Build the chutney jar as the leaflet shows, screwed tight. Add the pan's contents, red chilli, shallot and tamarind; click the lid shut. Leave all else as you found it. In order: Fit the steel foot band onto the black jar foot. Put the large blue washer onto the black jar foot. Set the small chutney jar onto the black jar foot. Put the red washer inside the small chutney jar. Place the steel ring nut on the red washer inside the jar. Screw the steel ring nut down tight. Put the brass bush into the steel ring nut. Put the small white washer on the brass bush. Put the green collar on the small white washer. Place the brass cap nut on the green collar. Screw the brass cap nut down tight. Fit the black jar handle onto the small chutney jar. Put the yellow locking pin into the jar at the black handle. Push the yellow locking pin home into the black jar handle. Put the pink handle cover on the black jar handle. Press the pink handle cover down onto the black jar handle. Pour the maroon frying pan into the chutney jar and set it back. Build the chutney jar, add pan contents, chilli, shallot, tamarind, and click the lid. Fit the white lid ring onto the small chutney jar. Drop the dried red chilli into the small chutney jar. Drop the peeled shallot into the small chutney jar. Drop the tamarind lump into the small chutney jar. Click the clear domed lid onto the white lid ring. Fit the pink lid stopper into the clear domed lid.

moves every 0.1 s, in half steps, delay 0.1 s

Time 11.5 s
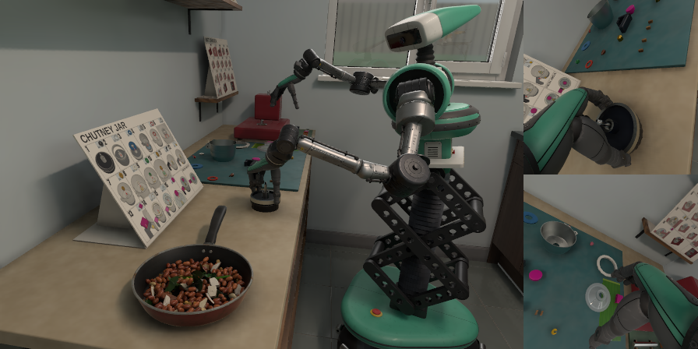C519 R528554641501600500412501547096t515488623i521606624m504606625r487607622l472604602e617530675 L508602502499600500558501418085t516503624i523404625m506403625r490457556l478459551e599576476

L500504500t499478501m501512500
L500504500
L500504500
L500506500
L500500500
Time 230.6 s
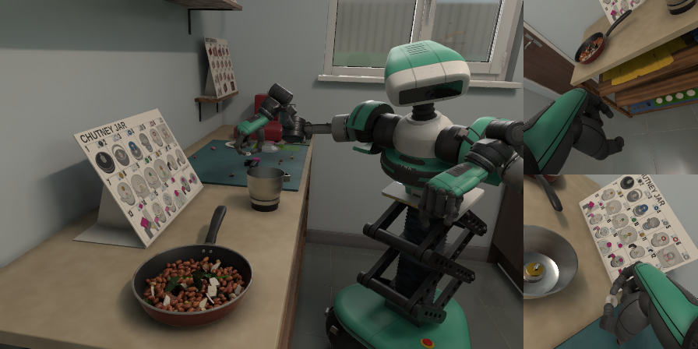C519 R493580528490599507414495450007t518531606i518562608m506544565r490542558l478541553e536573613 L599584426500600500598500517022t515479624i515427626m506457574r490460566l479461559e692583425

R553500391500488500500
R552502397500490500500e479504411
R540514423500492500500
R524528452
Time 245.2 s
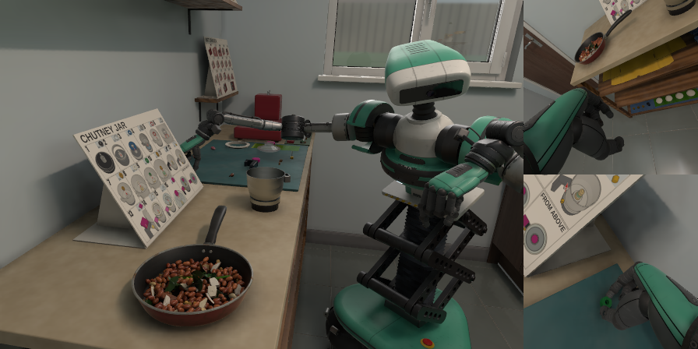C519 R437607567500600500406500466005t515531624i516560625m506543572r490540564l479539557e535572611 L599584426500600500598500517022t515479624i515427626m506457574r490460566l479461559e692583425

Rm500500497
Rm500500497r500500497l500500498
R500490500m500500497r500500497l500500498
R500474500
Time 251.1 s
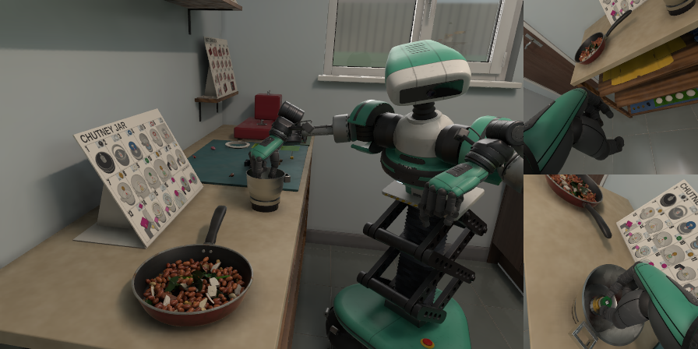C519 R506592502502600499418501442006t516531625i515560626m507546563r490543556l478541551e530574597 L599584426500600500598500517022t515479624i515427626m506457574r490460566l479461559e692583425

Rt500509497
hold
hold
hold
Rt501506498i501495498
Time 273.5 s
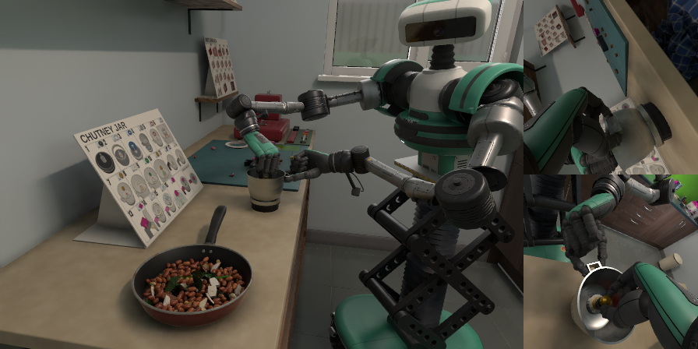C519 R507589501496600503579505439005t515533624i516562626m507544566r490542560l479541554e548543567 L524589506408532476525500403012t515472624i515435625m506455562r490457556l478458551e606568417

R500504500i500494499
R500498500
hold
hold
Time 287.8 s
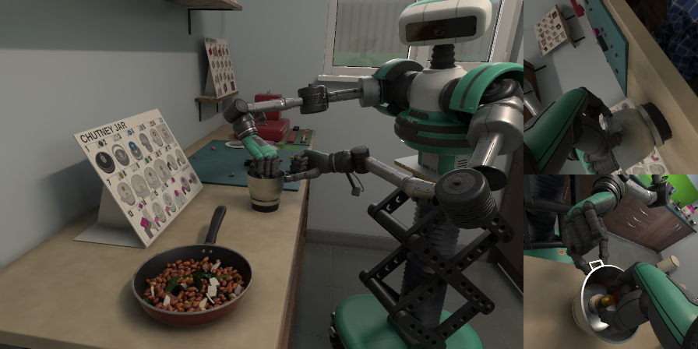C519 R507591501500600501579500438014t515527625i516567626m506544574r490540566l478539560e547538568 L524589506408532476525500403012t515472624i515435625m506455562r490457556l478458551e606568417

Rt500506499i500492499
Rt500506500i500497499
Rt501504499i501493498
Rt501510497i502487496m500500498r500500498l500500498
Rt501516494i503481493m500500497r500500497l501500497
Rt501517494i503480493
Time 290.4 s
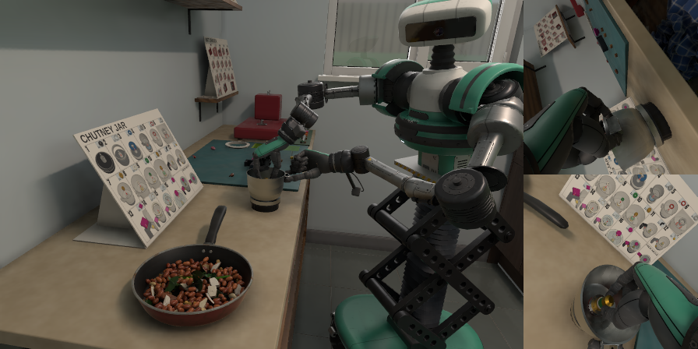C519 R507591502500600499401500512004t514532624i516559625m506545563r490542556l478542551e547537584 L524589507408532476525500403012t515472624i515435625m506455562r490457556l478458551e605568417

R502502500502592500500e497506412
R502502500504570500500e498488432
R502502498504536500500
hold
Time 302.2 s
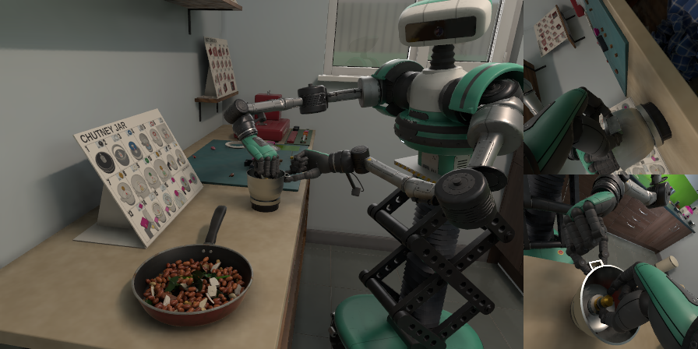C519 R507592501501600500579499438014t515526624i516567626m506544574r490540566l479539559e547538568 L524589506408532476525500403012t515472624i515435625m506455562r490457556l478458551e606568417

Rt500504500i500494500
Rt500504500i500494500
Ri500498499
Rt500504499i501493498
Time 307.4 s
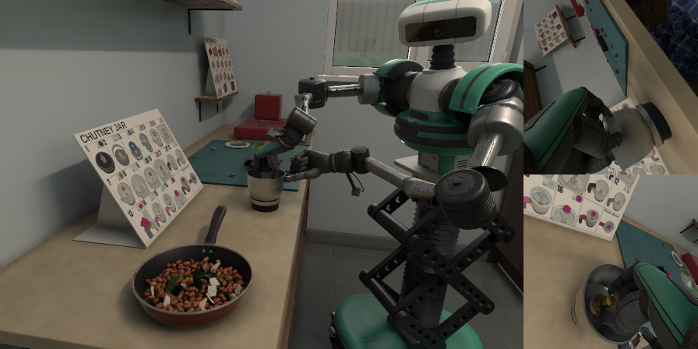C519 R507592501500600501422499562015t515526624i515568625m506544570r490541563l478540558e546532568 L524589506408532476525500403012t515472624i515435625m506455562r490457556l478458551e605568417

R500500500498396498500m500500502
R500500500498394500500m500500502r500499501
R500498500498394500500m500500502r500499501
R502498500498392498500
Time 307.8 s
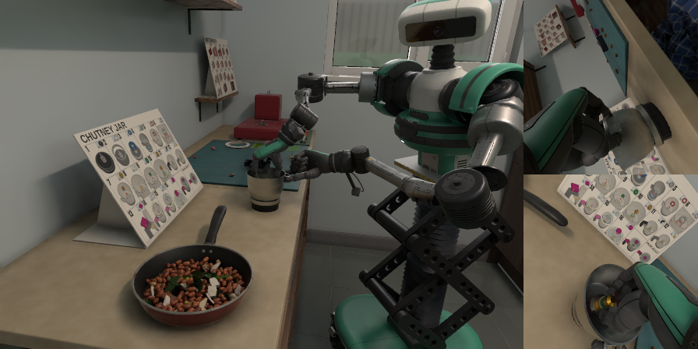C519 R507592501501600501400501495014t515526624i515568625m507543573r490541565l478539559e547530586 L524589507408532476525500403012t515472624i515435625m506455562r490457556l478458551e606568417

R502498500498396498500r500500501e519494559
R498498500496406498500r500500501
R498498498496412498500
R500498498496416498500
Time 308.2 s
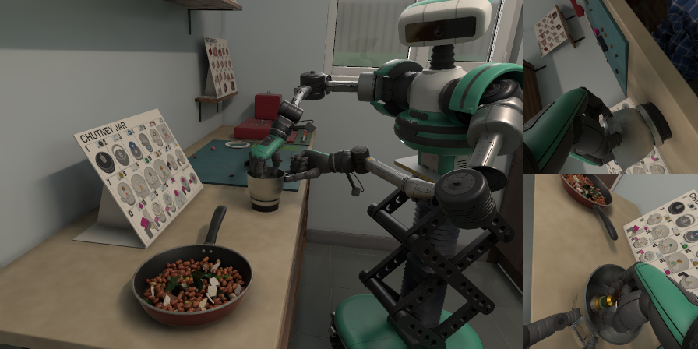C519 R507592502501600502430502429014t515526624i515567625m507543574r490540566l478539559e551529598 L524589507408532476525500403012t515472624i515435625m506455562r490457556l478458551e606568417

R498498498496418500500
R498498498498414498500
R500498500500408498500
R500498498498402498500
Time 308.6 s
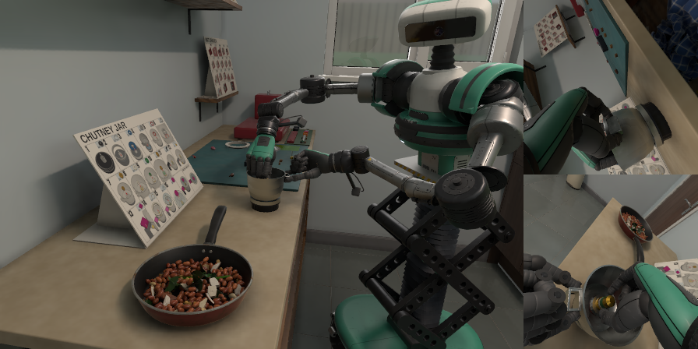C519 R507592502500600501484501401014t515526624i515567625m507543574r490540566l478539559e550533597 L524589507408532476525500403012t515472624i515435625m506455562r490457556l478458551e605568417

R500498498498398498500
R502498498498398498500 Lt504464484
R502498498500408500500
R502500498500428500500e494488406
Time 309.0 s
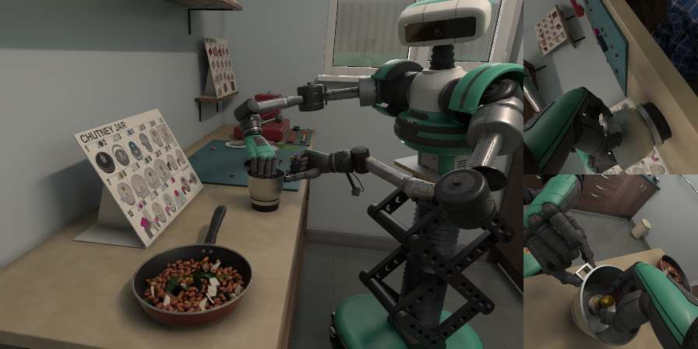C519 R507592501501600500554500416014t515526624i515567625m507543574r490540566l478539559e547538580 L524589507408532476525500403012t515472624i515435625m506455562r490457556l478458551e605568417

R500498500500460500500
hold
hold
hold
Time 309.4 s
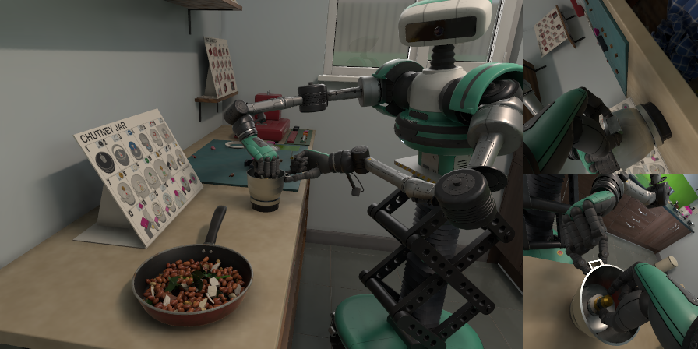C519 R507592501501600500579499438014t515526624i515567625m507543574r490540566l478539559e546537568 L524589506408532476525500403012t515472624i515435625m506455562r490457556l478458551e606568417

R500498502
R500498504
hold
R500498500
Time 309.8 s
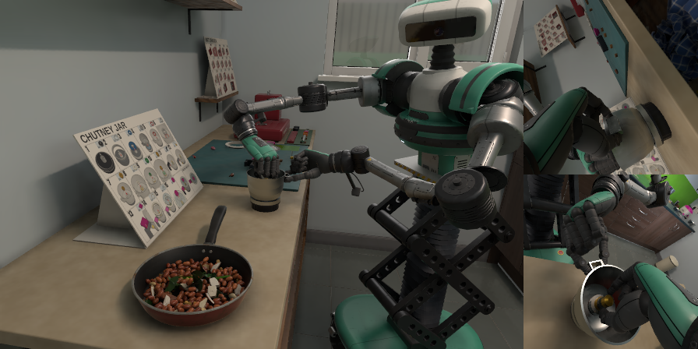C519 R507592502501600500578499438014t515526624i515567625m507543574r490540566l478539559e546537568 L524589506408532476525500403012t515472624i515435625m506455562r490457556l478458551e606568417

hold
hold
Rt500502500i500498500
Rt500504500i500496500
Ri500496500
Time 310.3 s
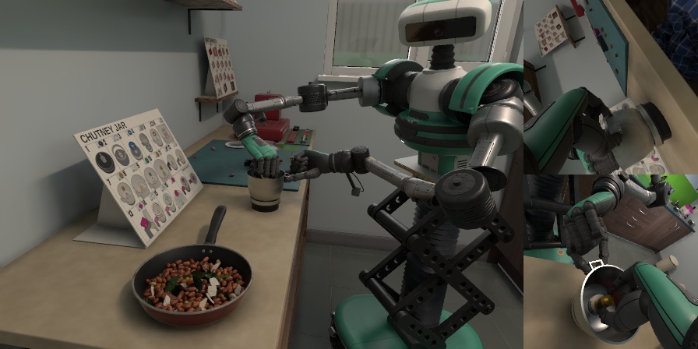C519 R507592502501600500578499438014t515526624i515567625m507543574r490540566l478539559e546537568 L524589507408532476525500403012t515472624i515435625m506455562r490457556l478458551e606568417

Rt500504500i500496500
Rt500503500i500496500
Rt500503500i500496500
Rt500503500i500495500
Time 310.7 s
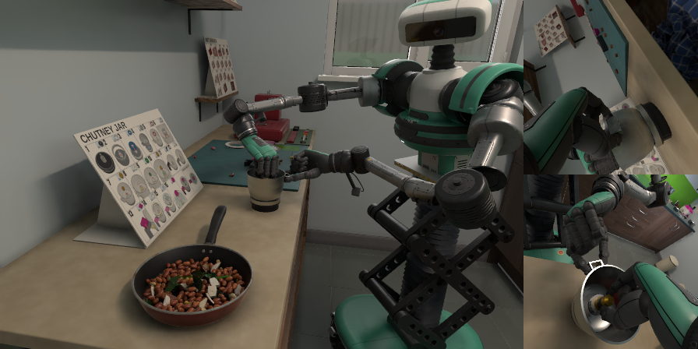C519 R507592502501600500578499438007t515531624i515562625m507543574r490540566l478539559e546537568 L524589507408532476525500403012t515472624i515435625m506455562r490457556l478458551e606568417

Rt501506498i501493498m500500499r500500499
Rt502515495i503485494m500500497r500500497l501500498
Rt502522492i504479491
Rt502521492m500500497r500500497l501500497
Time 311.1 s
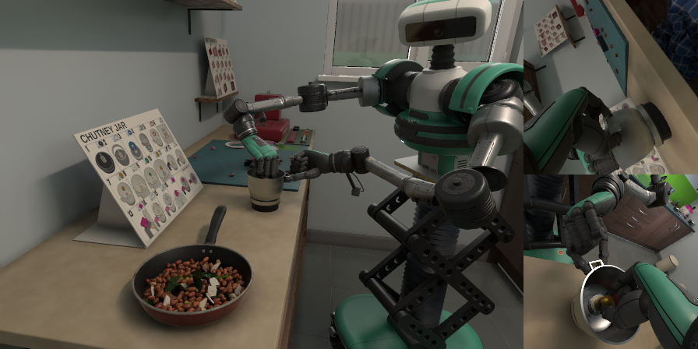C519 R507592502501600500578499438004t515533624i516560625m507544572r490540564l479539558e546537568 L524589507408532476525500403012t515472624i515435625m506455562r490457556l478458551e606568417

Ri503479491m500500497r500500497
Rm500500497l500500498
Rm500500497r500500497l500500498
R500498500500504500500
R500498502500524500500m500500497r500501497l500501498
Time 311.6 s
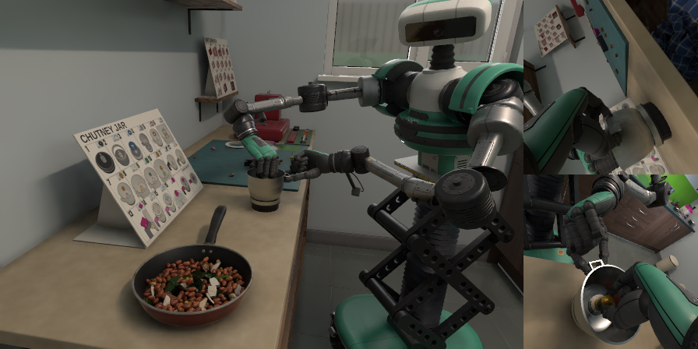C519 R507592502501600500578499438003t515533624i516560625m507544568r490540561l479540555e546537568 L524589507408532476525500403012t515472624i515435625m506455562r490457556l478458551e606568417

R500498502500548500500
R500500502500568502500m500500497r500501498l500501498
R500500502500580502500e512498593
R502500502500586500500m500501498r500501498l500501498
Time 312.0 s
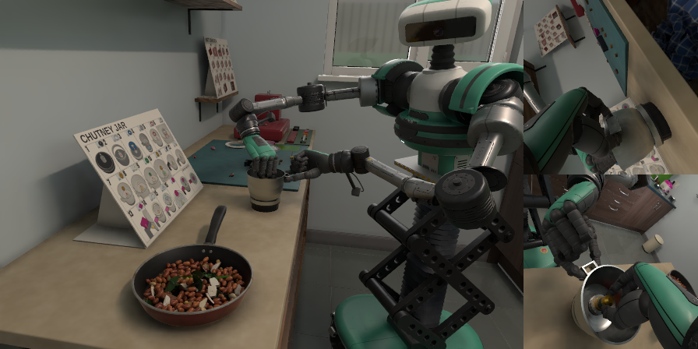C519 R507592502500600501556500417003t514533623i516560625m507544565r490541558l478541553e547538580 L524589506408532476525500403012t515472624i515435625m506455562r490457556l478458551e606568417

R502500502500588500500
R500500502498588500500e517476567
R500500502498588502500t505521493m500500499r499501499
R502502502500586502500
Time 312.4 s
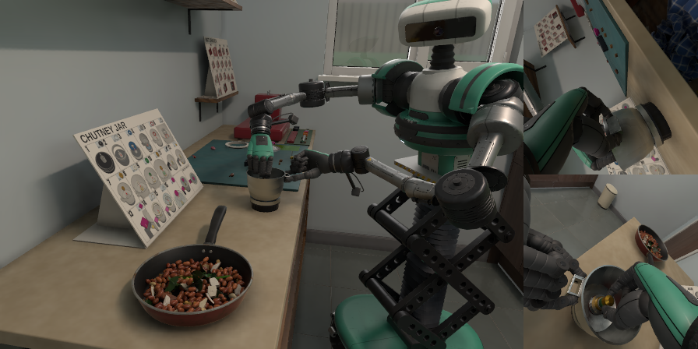C519 R507592502500600501496501400004t513533623i516560625m507545563r490542556l478542551e550535596 L524589506408532476525500403012t515472624i515435625m506455562r490457556l478458551e606568417

R502502502500584500500e508488519
R502502502500584500500
R502502502500586502500
R502502502500588504500
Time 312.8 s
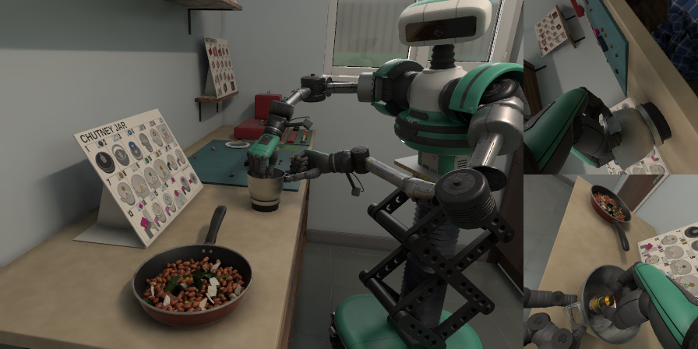C519 R507591502501600500439500421004t514533624i516560625m507545563r490542556l478542551e552531600 L524589507408532476525500403012t515472624i515435625m506455562r490457556l478458551e606568417

R500502500500588502500
R500502500502588502500
R500502500502588502500
R500502500502588502500e482508427
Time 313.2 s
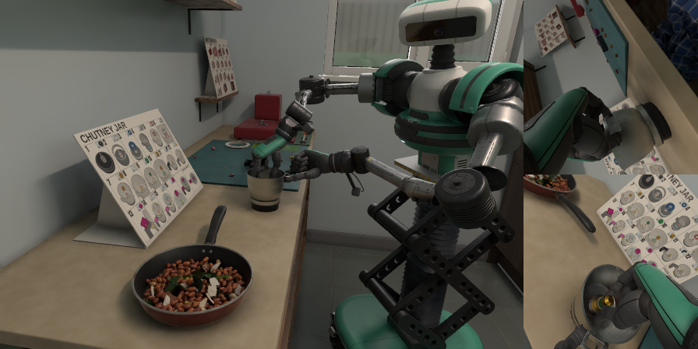C519 R507591502500600499404499472004t514533624i516560625m507545563r490542556l478542551e549533593 L524589507408532476525500403012t515472624i515435625m506455562r490457556l478458551e606568417

R500502500502588502500t506521492i504480492r500501500e484500421
R500500500502586502500
R500500500502586500500e495508416
R500500498502578500500
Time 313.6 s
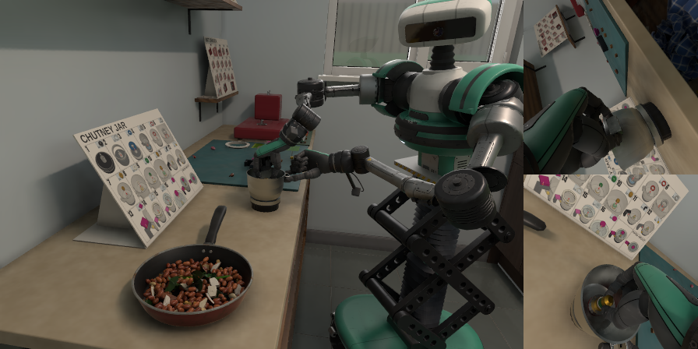C519 R507591502499600500406499534003t513533624i519559625m507545563r490543556l478542551e546534578 L524589507408532476525500403012t515472624i515435625m506455562r490457556l478458551e605568417

R500500498502566502500e501492434
R502500500502540502500t508521492
R500500500502516500500
hold
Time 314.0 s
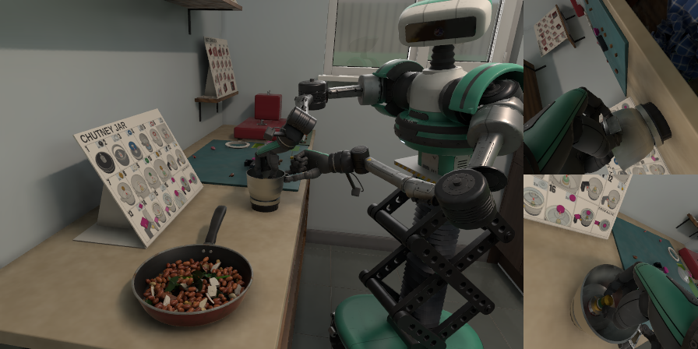C519 R507592502498600501431498572003t513534624i520559625m507545563r490543556l478542551e546534566 L524589506408532476525500403012t515472624i515435625m506455562r490457556l478458551e605568417

Rt509521492i500480491
Rt508517494i500482493
Rt503507498i500494498e500490498
Rt499500500i501500500
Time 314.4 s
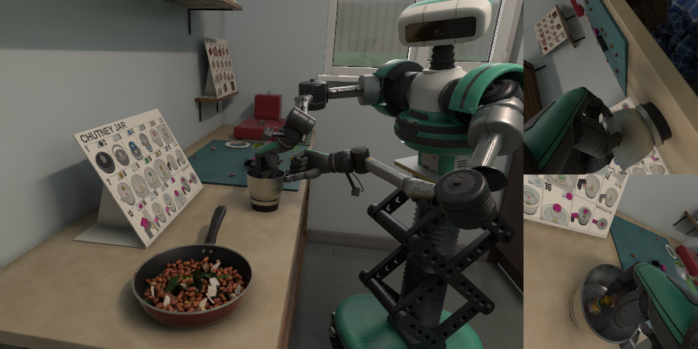C519 R507592502499600501432498573004t515533624i518559625m507545563r490543556l478542551e546534565 L524589506408532476525500403012t515472624i515435625m506455562r490457556l478458551e605568417

Rt499499500i501501500
Rt499499500i501502500
Rt500498500i501502500
Rt500496500i500505500m500500501r500499501l500500501
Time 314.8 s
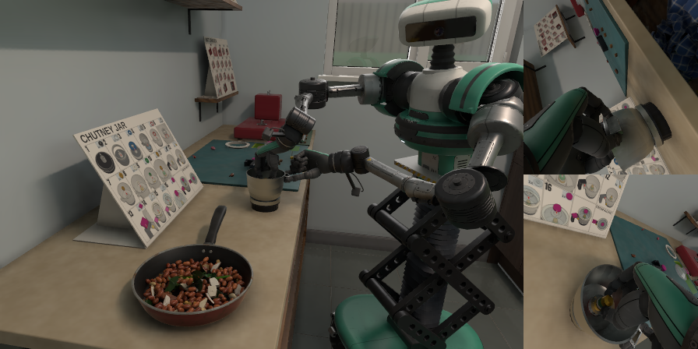C519 R507592502499600501432498573007t513531624i520561625m507545563r490543556l478542551e546533565 L524589506408532476525500403012t515472624i515435625m506455562r490457556l478458551e606568417

Rt501495500i498505500m500499506r500498503l500499504
Ri497504500m500498507r500497504l500499503
Ri497502500m499499507r500499506l501498505
Rt501500500i497501500m499500506l500500503
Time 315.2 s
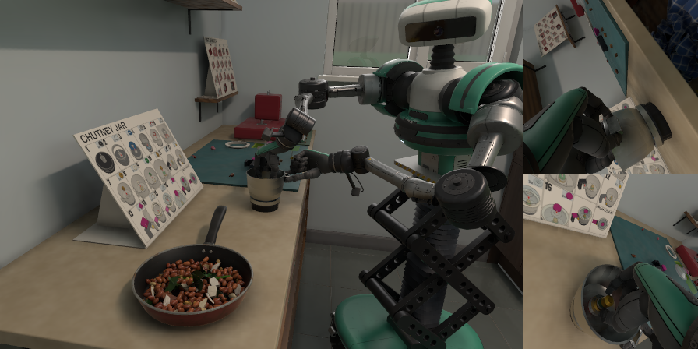C519 R507592502499600501432498573013t514526624i518567625m507543568r490541559l478541554e546533565 L524589506408532476525500403012t515472624i515435625m506455562r490457556l478458551e606568417

Rr500500503l500500503e500488500
R500500500500496500500r500500502l500500502
R500498500500472500500r500500502e498482524
R500500502498444498500m500500501r500500502l501500501
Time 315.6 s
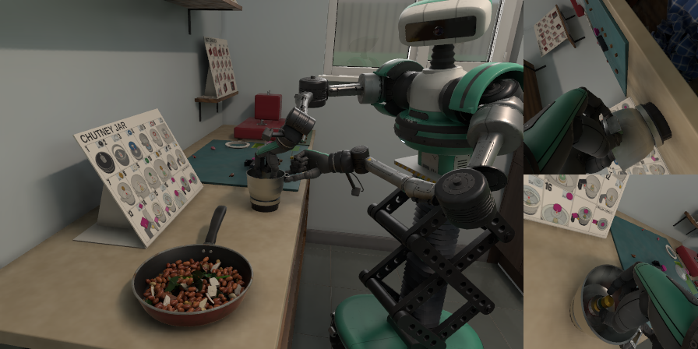C519 R507592502499600501431498572014t515526624i515568625m506543573r490541563l478540558e546531565 L524589506408532476525500403012t515472624i515435625m506455562r490457556l478458551e606568417

R500500502498418496500r500500502l501500501
R500500502500402498500
R500500502500394500500l500499501
R502500500500392498500
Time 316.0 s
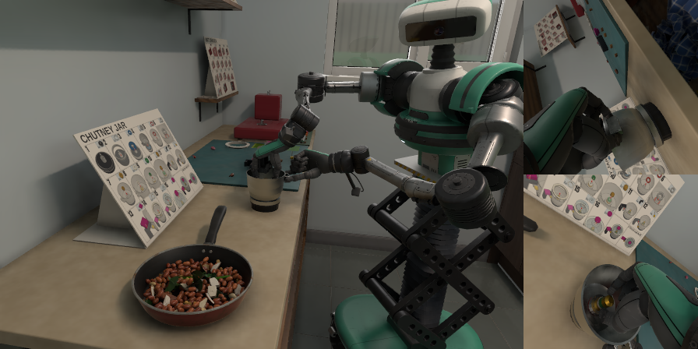C519 R507592502500600501403500526014t515526624i515568625m506543574r490541566l479540559e546528579 L524589506408532476525500403012t515472624i515435625m506455562r490457556l478458551e606568417

R502498500500392498500e521492585
R500498498498394498500
R498498498496400498500l501500500
R500498500498408498500e510496529
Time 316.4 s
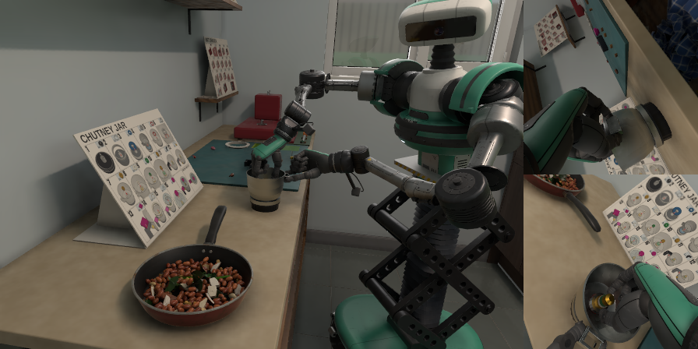C519 R507592502500600502413501450014t515526624i515568625m506543574r490541566l478539560e550527596 L524589506408532476525500403012t515472624i515435625m506455562r490457556l478458551e606568417

R500496500498414500500
R498496500496418500500
R498498498496420498500
R498498498500414498500e491550469
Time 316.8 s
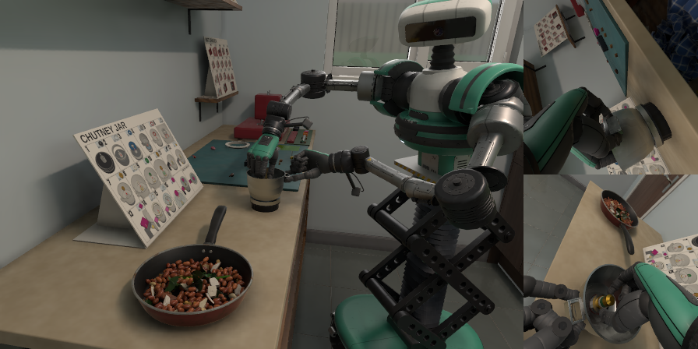C519 R507592502499600501461501408014t515526624i515568625m506543574r490541566l479539560e551528600 L524589506408532476525500403012t515472624i515435625m506455562r490457556l478458551e606568417

R500498498500404498500
R502500498500398498500
R500498498498394498500
R500498498498400498500
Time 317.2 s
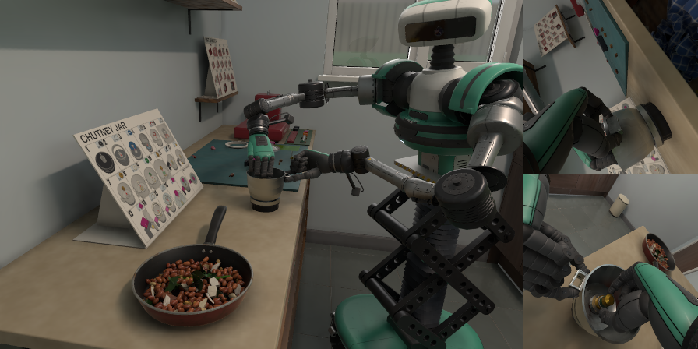C519 R507592502499600501526501404014t515526624i515568625m506543574r490541566l479539560e549537589 L524589507408532476525500403012t515472624i515435625m506455562r490457556l478458551e606568417

R502498498500414500500
R502498500502440500500
hold
R500498502502494500500
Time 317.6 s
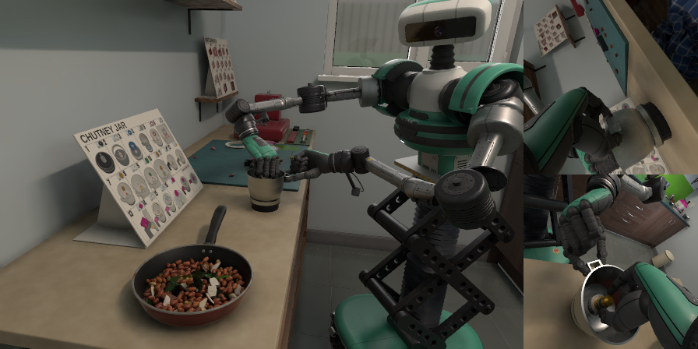C519 R507592501500600499577500436014t515526624i515568625m506543574r490541566l479539560e547538570 L524589506408532476525500403012t515472624i515435625m506455562r490457556l478458551e605568417

hold
hold
R500500498t500504500i500495500
hold
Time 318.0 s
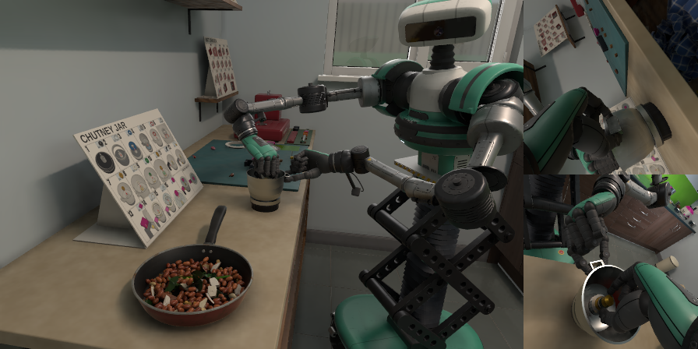C519 R507592502500600500579500438014t515526624i515568625m506543574r490541566l479539560e547538568 L524589507408532476525500403012t515472624i515435625m506455562r490457556l478458551e606568417

Rt500504500i500495500
Rt500503500i500494500
Rt500503500i500495500
Rt500503501i500498500
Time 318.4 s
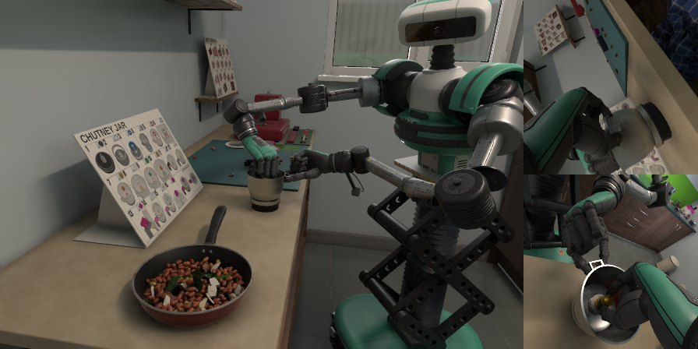C519 R507592501500600500579500438007t515531624i515562626m506543574r490541566l479539560e547538568 L524589507408532476525500403012t515472624i515435625m506455562r490457556l478458551e606568417

Rt500503499i501494498
Rt501511496i502486495m500500498r500500498l500500498
Rt502519492i504478491m500500497r500500497
Rt502521492i504477490m500500497l501500497
Rm500500497r500500497
Rm500500497r500500497l501501497
Rm500500497
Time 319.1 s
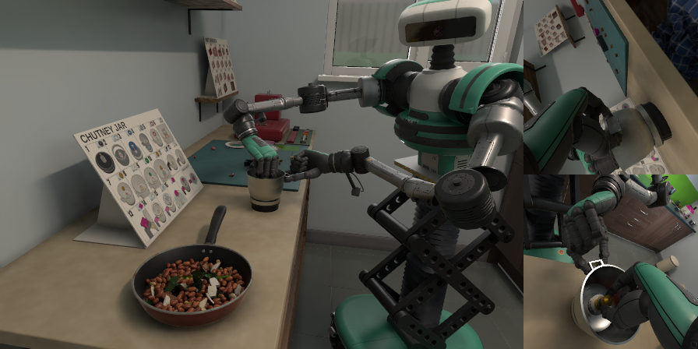C519 R507592501500600500579500438003t515533624i516560625m506543571r490540563l479539557e547538568 L524589506408532476525500403012t515472624i515435625m506455562r490457556l478458551e606568417

Rm500500497r500500497l500500498
R500498500500514502500m500500497l500500498
R500500500500538502500
R500500502500562500500i504478491m500500497r500501497l500501498e505502580
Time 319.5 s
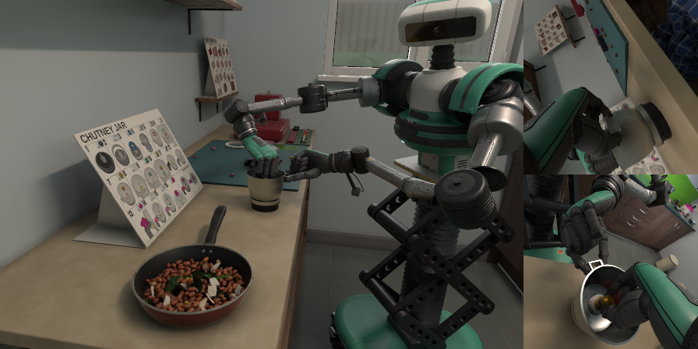C519 R507592501500600500576500435003t515533624i516559625m506544567r490540560l479540554e547538570 L524589506408532476525500403012t515472624i515435625m506455562r490457556l478458551e606568417

R500500502500578500500
R502500502500586500500
R502500502498588500500t505520493m500501498r500501499l500501499
R502500502498586500500t508520493i498479491e518480571
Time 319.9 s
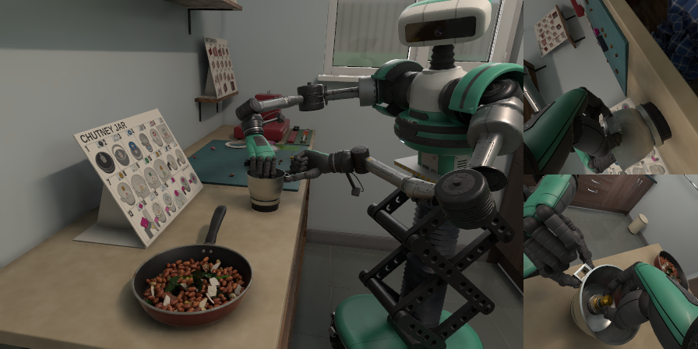C519 R507592501500600501534501406002t511534623i522558625m506544564r490541557l479541552e548538587 L524589507408532476525500403012t515472624i515435625m506455562r490457556l478458551e606568417

R502500502498586500500t511520493r499501499
R502502502500586502500
R502504500500586502500t512521493r500501499
R502504500500584502500e505498514
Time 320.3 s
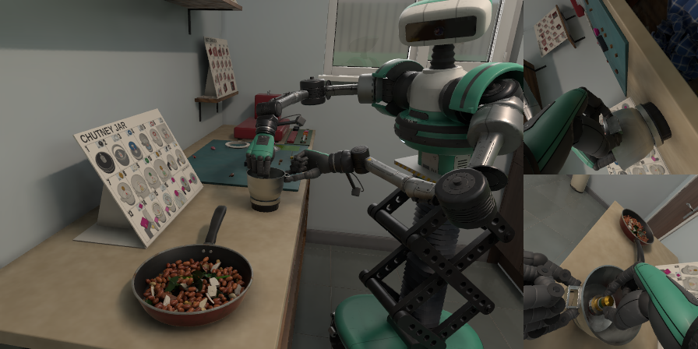C519 R507591502500600501472501404003t511533623i520558625m506545563r490542556l478542551e551533599 L524589507408532476525500403012t515472624i515435625m506455562r490457556l478458551e606568417

R502502502500586500500
R502504500500588500500t512521492
R502504500500588502500
R502502500502574502500
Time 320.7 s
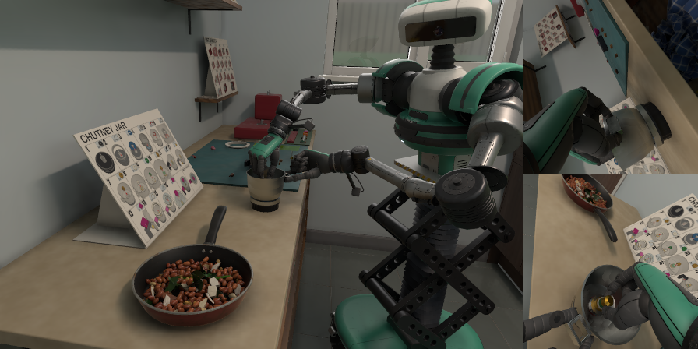C519 R507591502500600500421500438003t512533624i520558625m506545563r490543556l478542551e551533599 L524589507408532476525500403012t515472624i515435625m506455562r490457556l478458551e606568417

R502504498502552502500t513522492
R502504498502536500500
R500498500500486500500
Rt514522491
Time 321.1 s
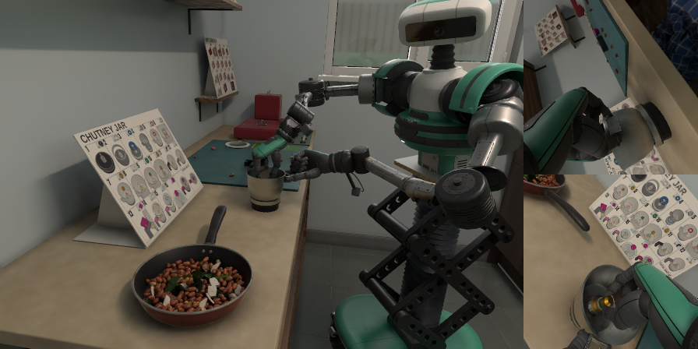C519 R507591502499600500403499475003t512533624i520558625m506545563r490543556l478542551e549535593 L524589507408532476525500403012t515472624i515435625m506455562r490457556l478458551e606568417

hold
hold
Li507535484
Rt512531486i502471485
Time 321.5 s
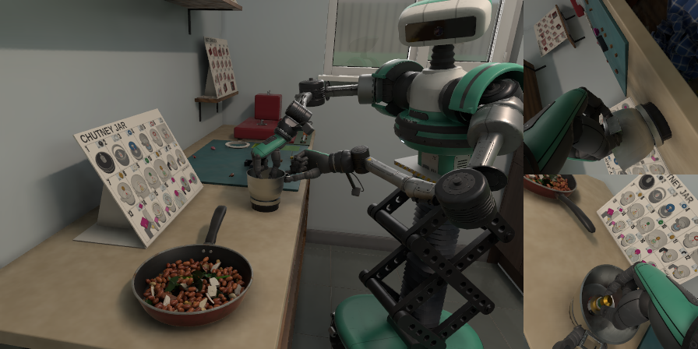C519 R507591502499600500407499464004t515532624i520558626m506545563r490543556l478542551e550535595 L524589506408532476525500403012t515472624i515435625m506455562r490457556l478458551e606568417

Rt512536482i503467481
hold
Rt512536481i506468483
hold
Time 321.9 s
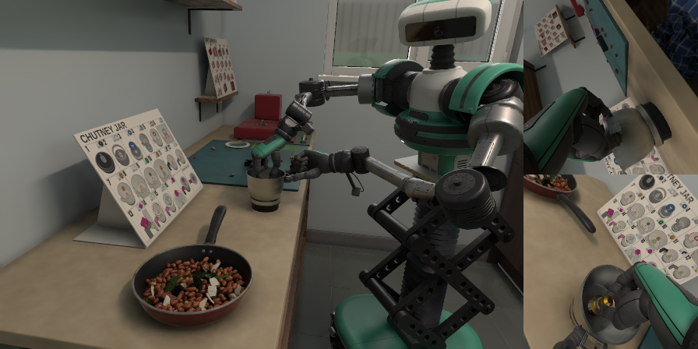C519 R507591502499600500407499464004t516532624i517558625m506545563r490543556l478542551e550535595 L524589506408532476525500403012t515472624i515435625m506455562r490457556l478458551e606568417

hold
hold
hold
Rt507535482i507469483
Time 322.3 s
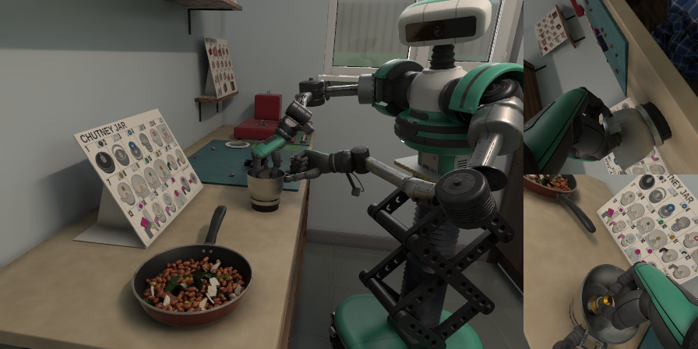C519 R507591502499600500407499464003t519533624i516558625m506545563r490543556l478542551e550535595 L524589506408532476525500403012t515472624i515435625m506455562r490457556l478458551e606568417

R500500500500504498500
R500500500500510500500
R500498500500516500500
R502500500500520500500
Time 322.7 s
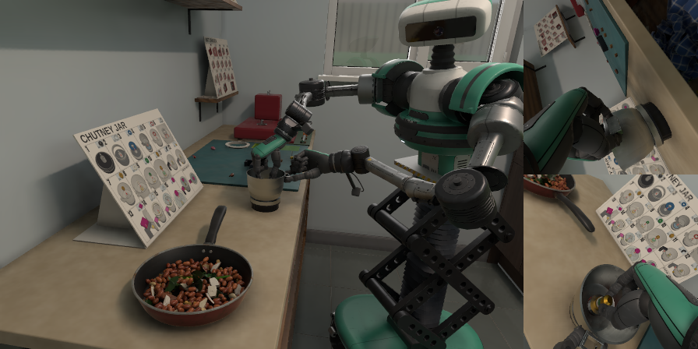C519 R507591502499600499406499466003t519533624i516558625m506545563r490543556l478542551e550535595 L524589506408532476525500403012t515472624i515435625m506455562r490457556l478458551e606568417

R500500500500520500500
R500500500500518500500e495494484
R500500500502514500500
hold
